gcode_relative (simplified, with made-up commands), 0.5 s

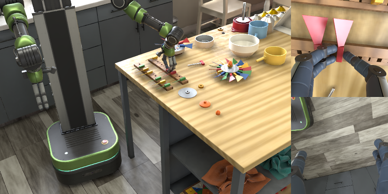R 660 -171 1046, 0 0 -100, 100 0 0, 126, tips 0 -75 146, 12 74 147, -12 74 147. L 335 549 835, 3 0 -100, -98 -21 -3, 12, tips 0 16 145, 12 -13 147, -12 -14 146. Base. Camera 1911 -129 1810, -78 26 -56, 35 93 -6

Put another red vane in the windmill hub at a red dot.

T2 G91 G1 X0.0 Y0.0 Z0.0 A0.0 B0.0 C0.0 S0.0
T2 M100 (thumb) 0.0 -8.4 -3.4
T2 M100 (index) 0.0 6.9 -3.1
T2 M100 (middle) 0.0 6.5 -2.4
